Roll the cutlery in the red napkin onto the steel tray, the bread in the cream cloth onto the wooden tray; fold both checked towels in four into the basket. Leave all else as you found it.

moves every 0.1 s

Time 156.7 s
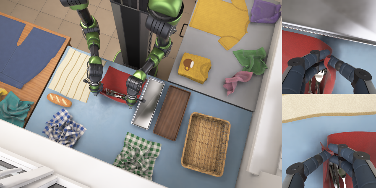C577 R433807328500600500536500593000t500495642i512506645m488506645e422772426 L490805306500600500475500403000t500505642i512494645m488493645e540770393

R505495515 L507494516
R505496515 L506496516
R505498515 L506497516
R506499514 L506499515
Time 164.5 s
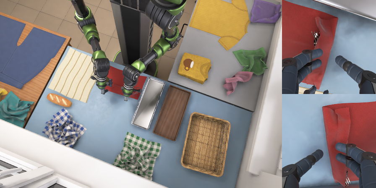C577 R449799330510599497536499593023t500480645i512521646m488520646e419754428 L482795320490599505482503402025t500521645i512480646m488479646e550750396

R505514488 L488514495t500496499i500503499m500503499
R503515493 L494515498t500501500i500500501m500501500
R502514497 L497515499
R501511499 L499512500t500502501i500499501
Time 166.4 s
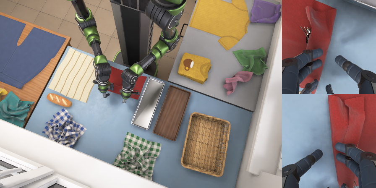C577 R450807326513599495535500593024t500479645i512520647m488520647e420754426 L478804318487599505484503401024t500521646i512480647m488480646e548751395

R501501500 L500502500
R501501501
R500501501 L499502500
R500501501 L499501501
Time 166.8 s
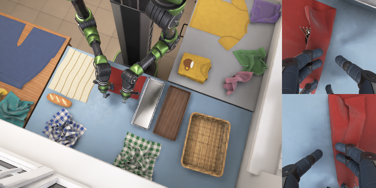C577 R450807326513599495535500593024t500479645i512520647m488520647e420754426 L478804318487599505484503401024t500521646i512480647m488480646e548751394

R500502501 L499501501
L500501501
L500501501
R501501500 L500501501
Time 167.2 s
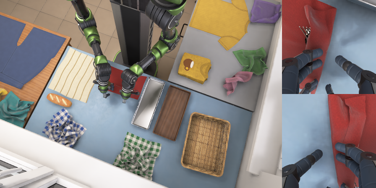C577 R450808326513599495536500593024t500479645i512520647m488520647e420754426 L478805318487599505484503401024t500521646i512480647m488480646e548751394

L500501501
R501501500 L500502501
R500501500
hold
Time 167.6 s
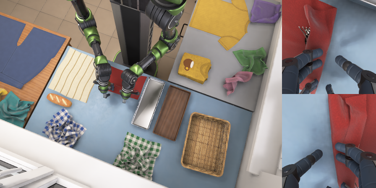C577 R451808326513599495535500593024t500479645i512520647m488520647e420754426 L478805318487599505484503401024t500521646i512480647m488480646e548751394

R500501501 L500501501
hold
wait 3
R500500500 L500500500
R500501500 L500501500
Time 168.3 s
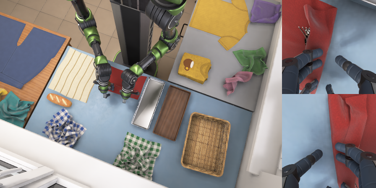C577 R451809326513599495536500593024t500479645i512520647m488520647e420754426 L478806318487599505484503401024t500521646i512480647m488480646e548751394

hold
R500502501 L500501501
L500502501
R500502501
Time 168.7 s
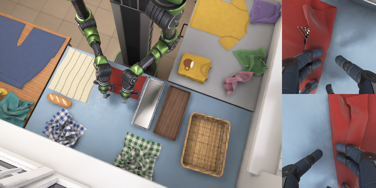C577 R451809326513599495536500593024t500479645i512520647m488520647e420754426 L478806318487599505484503401024t500521646i512480647m488480646e548751394

L500502501
R501502500
L499502501
R501502500
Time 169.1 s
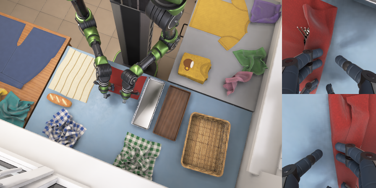C577 R451810326513599495536500593024t500479645i512520647m488520647e420754426 L478807319487599505484503401024t500521646i512480647m488480646e548751394

L499502500
R500501501
R500501501 L500502501
R500501501
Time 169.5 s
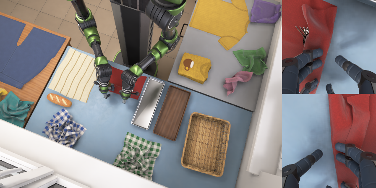C577 R451811326513599495536500593024t500479645i512520647m488520647e420754426 L477808318487599505484503401024t500521646i512480647m488480646e548751394

R500502501 L500502501
hold
R501502500 L500502500
hold
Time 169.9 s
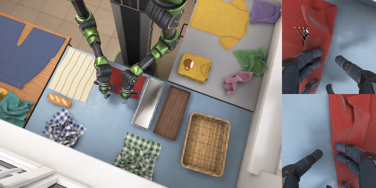C577 R451811326513599495536500593024t500479645i512520647m488520647e420754426 L477808318487599505484503401024t500521646i512480647m488480646e548751394

L500502501
R500501501
hold
hold
Ri500501500
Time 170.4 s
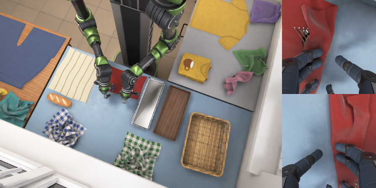C577 R451811326513599495535500593024t500479645i512520647m488520647e420754426 L477809319487599505484503401024t500521646i512480647m488480646e548751394

hold
hold
L500500501
R501501503m500501500 L501501503
R502501505 L501501504
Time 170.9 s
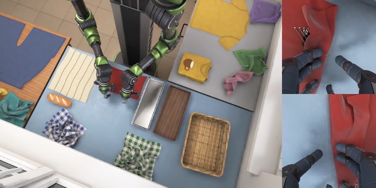C577 R451811326513599495536500593024t500479645i512520646m488519646e420754426 L477809319487599505484503401024t500521646i512480647m488480646e548751394

R502501506 L502501506
R502500506 L502501506
R502500506 L502501506
R502501506m500502501 L502502506
